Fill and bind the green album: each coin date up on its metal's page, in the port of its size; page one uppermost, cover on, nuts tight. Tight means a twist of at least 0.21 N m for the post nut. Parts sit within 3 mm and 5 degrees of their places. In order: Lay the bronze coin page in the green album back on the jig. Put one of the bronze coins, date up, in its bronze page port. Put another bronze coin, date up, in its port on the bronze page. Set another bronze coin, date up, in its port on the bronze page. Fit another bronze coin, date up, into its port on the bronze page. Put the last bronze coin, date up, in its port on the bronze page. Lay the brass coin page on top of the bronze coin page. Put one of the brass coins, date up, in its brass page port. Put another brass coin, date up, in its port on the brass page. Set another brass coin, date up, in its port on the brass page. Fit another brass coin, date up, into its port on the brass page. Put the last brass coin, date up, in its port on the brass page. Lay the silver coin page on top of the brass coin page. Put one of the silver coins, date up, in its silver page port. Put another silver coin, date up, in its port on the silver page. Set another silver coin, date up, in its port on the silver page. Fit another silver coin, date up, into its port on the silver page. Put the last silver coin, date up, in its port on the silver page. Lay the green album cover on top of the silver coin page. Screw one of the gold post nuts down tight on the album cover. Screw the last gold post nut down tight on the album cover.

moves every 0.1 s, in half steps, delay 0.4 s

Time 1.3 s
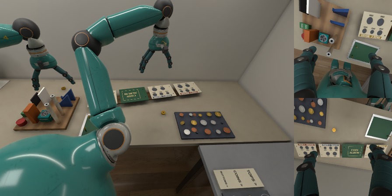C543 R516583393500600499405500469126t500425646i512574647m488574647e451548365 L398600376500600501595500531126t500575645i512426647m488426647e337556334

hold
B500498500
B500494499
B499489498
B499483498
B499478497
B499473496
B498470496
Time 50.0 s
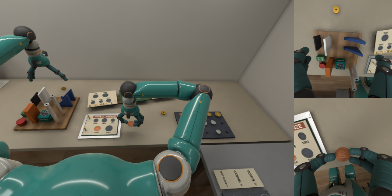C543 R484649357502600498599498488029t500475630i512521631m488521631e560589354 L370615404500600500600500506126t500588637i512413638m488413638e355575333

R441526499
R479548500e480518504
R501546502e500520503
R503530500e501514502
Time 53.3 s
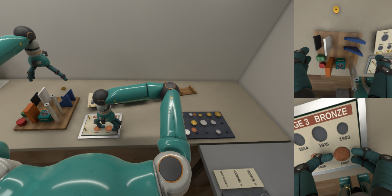C543 R457660356501600499599498488040t500468630i512526631m488526631e530596364 L370615404500600500600500506126t500588637i512413638m488413638e355575333

R493500501
hold
hold
hold
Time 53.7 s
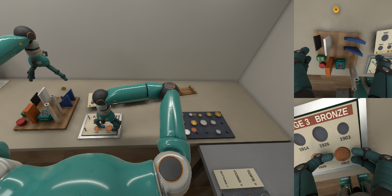C543 R456660356501600498599498488039t500469630i512526631m488526631e529596364 L370615404500600500600500506126t500588637i512413638m488413638e355575333

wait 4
R500496500500496500500t500503500i500499500m500499500
R500492500500490500500t500503499i500498499m500498499
R500492500500478500500t500503500i500499500m500499500
R500494500500464500500t500502499i500498499m500498499
R499496498500448500500t500501500i500500501m500501500
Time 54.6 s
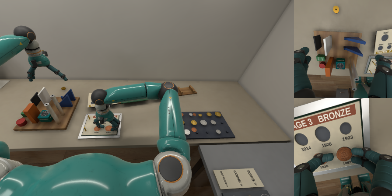C543 R455660356501600499599498488038t500470630i512526631m488526631e528596364 L370615404500600500600500506126t500588637i512413638m488413638e355575333

R499498498500438500500m500501500
R500500500500432500500
R500498500500430500500
R500498500500434500500i500500499
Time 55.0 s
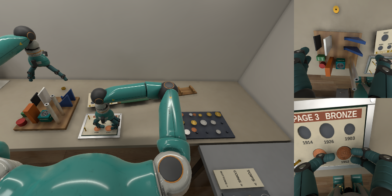C543 R455659357502600499600498508033t500474629i512525630m488524630e528596364 L370615404500600500600500506126t500588637i512413638m488413638e355575333

R500498500500440500500
R502498499498450501500
R502500499498460501500
R502500496500474500500e503496500
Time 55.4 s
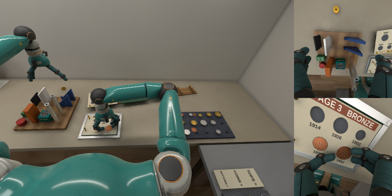C543 R455658356502600500583499555034t500474629i512525631m488525630e528597364 L370615404500600500600500506126t500588637i512413638m488413638e355575333

R502500493500488500500
R502500496500496500500
hold
R500500500
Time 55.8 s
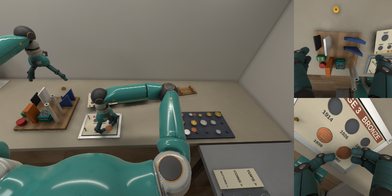C543 R455658356501600500560500580034t500474629i512525630m488525630e529597364 L370615404500600500600500506126t500588637i512413638m488413638e355575333

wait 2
R500504500
R500508500
R500510500
R500508500501500502500
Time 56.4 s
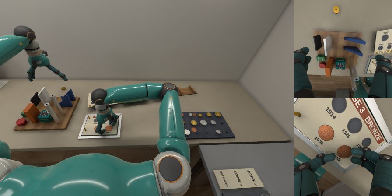C543 R456658355501600500557500582034t500474629i512525630m488525630e529597364 L370615404500600500600500506126t500588637i512413638m488413638e355576333

R503504503
R505502506
R507500508
R507500508
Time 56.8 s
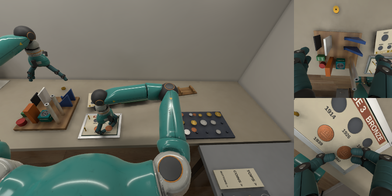C543 R456659355501600500557500582034t500474629i512525630m488525630e529598364 L370615404500600500600500506126t500588637i512413638m488413638e355576333

R502500506
R498500504
hold
hold
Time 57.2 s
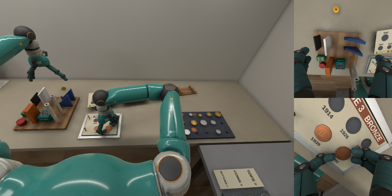C543 R457660356500600500557500582034t500474629i512525630m488525630e530598364 L370615404500600500600500506126t500588637i512413638m488413638e355576333

R499494496
R498490494
R499492496
R499494498
